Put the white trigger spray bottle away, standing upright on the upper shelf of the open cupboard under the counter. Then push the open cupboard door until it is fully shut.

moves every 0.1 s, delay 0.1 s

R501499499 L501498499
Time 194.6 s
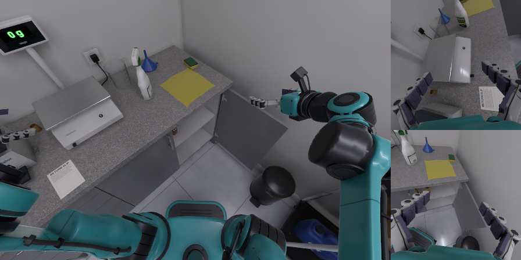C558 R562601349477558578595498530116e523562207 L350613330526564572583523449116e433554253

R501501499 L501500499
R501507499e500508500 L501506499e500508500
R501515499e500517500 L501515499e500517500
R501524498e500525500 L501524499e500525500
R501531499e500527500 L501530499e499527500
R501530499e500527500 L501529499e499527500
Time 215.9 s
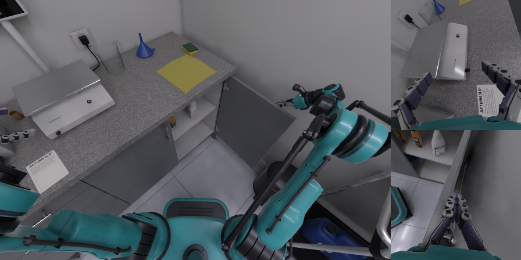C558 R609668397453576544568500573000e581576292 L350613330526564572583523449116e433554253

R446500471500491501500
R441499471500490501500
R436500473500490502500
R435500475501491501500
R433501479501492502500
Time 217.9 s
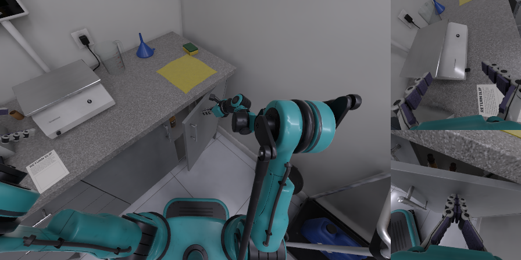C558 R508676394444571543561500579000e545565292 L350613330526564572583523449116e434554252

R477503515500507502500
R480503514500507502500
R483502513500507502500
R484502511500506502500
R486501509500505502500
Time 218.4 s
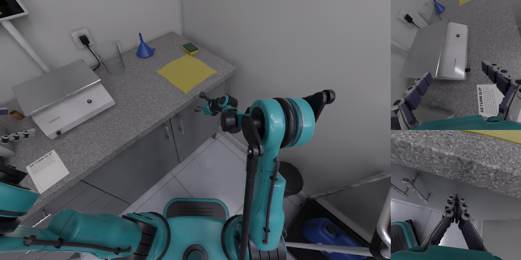C558 R500678400447570548568501574000e540568295 L350613330526564572583523449116e434554252

R489501508500504502500
R493500505500503502500
hold
hold
hold
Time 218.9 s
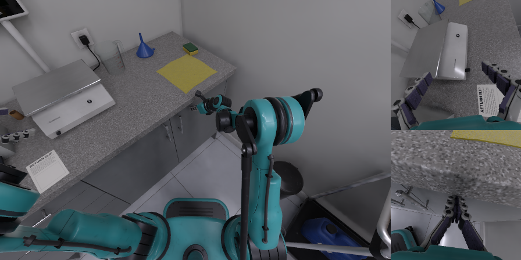C558 R496678403447568550571503570000e539569297 L350613330527564572583523449116e434554252

R511497490500500500540
R521495481500500500540
R534489470500500500540
R539484465501500500540
R540480465500500500540
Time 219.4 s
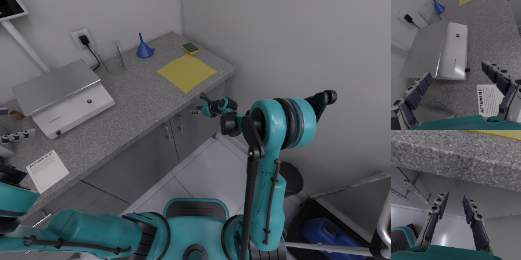C558 R505676395447568551571503570053e543565291 L350613330527564572583523449116e434554252

R536478469500500500540
R528480476500500500540
R520484482500500500526
R512490489
hold
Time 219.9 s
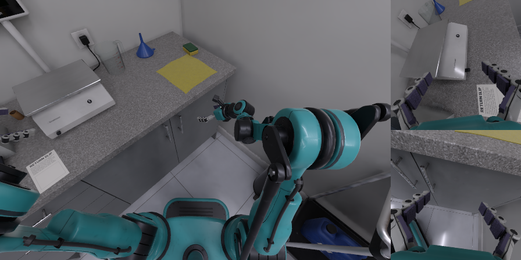C558 R516669385447568551571503570116e547559280 L350613330527564572583523449116e433554253

hold
hold
hold
hold
hold
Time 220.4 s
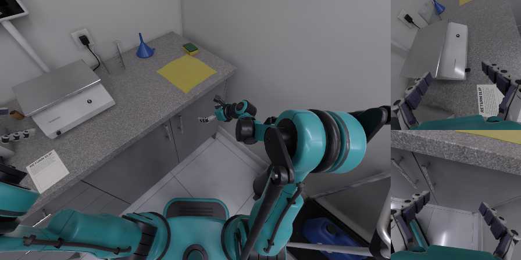C558 R516669385447568551571503570116e547558279 L350613330527564572583523449116e433554253

hold
hold
hold
hold
hold
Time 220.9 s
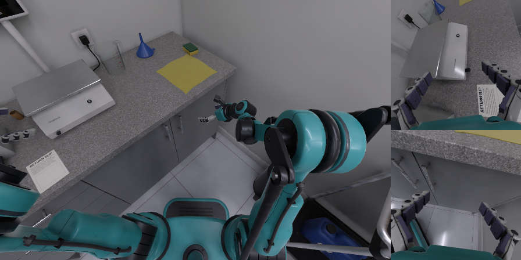C558 R516669385448568551571503570116e547558279 L350613330527564572583523449116e433554253

done
